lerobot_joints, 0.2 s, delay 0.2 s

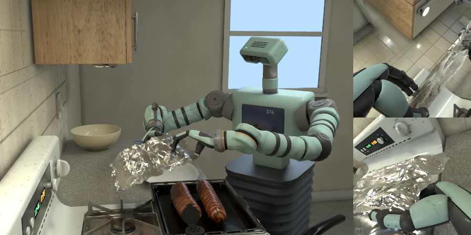R joints 43 58 -20 112 79 -65 141, 574 -177 177, 35 91 -23, 73 -42 -54, 56, tips 55 5 96, 18 72 105, 3 73 105. L joints 79 32 -41 56 133 -47 -44, 679 -9 220, 30 -63 -71, -28 66 -70, 31, tips 13 -16 104, 18 -60 105, 4 -59 105. Torso joints 256. Camera 1599 646 562, -79 -57 -20, -59 81 1
{"right_j1.pos": 43.4, "right_j2.pos": 58.4, "right_j3.pos": -20.4, "right_j4.pos": 111.7, "right_j5.pos": 78.9, "right_j6.pos": -65.4, "right_j7.pos": 141.1, "right_grip.pos": 69, "right_thumb_x.pos": 54.9, "right_thumb_y.pos": 4.5, "right_thumb_z.pos": 95.8, "right_index_x.pos": 18.4, "right_index_y.pos": 72.3, "right_index_z.pos": 105.3, "right_middle_x.pos": 3.5, "right_middle_y.pos": 73.5, "right_middle_z.pos": 105.0, "left_j1.pos": 79.0, "left_j2.pos": 31.6, "left_j3.pos": -41.4, "left_j4.pos": 55.9, "left_j5.pos": 133.4, "left_j6.pos": -46.8, "left_j7.pos": -44.4, "left_grip.pos": 39, "left_thumb_x.pos": 12.8, "left_thumb_y.pos": -15.9, "left_thumb_z.pos": 103.8, "left_index_x.pos": 17.8, "left_index_y.pos": -60.0, "left_index_z.pos": 105.1, "left_middle_x.pos": 3.6, "left_middle_y.pos": -59.1, "left_middle_z.pos": 104.7, "t1.pos": 255.8}

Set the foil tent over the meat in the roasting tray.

{"right_j1.pos": 49.2, "right_j2.pos": 49.9, "right_j3.pos": -27.5, "right_j4.pos": 116.1, "right_j5.pos": 68.6, "right_j6.pos": -72.6, "right_j7.pos": 155.3, "right_grip.pos": 69, "right_thumb_x.pos": 52.2, "right_thumb_y.pos": 4.4, "right_thumb_z.pos": 97.0, "right_index_x.pos": 18.7, "right_index_y.pos": 72.2, "right_index_z.pos": 105.3, "right_middle_x.pos": 3.5, "right_middle_y.pos": 73.6, "right_middle_z.pos": 105.0, "left_j1.pos": 72.7, "left_j2.pos": 42.2, "left_j3.pos": -38.7, "left_j4.pos": 64.8, "left_j5.pos": 137.7, "left_j6.pos": -50.8, "left_j7.pos": -43.4, "left_grip.pos": 35, "left_thumb_x.pos": 12.8, "left_thumb_y.pos": -17.4, "left_thumb_z.pos": 103.1, "left_index_x.pos": 17.8, "left_index_y.pos": -58.9, "left_index_z.pos": 104.6, "left_middle_x.pos": 2.6, "left_middle_y.pos": -57.1, "left_middle_z.pos": 104.7, "t1.pos": 256.5}
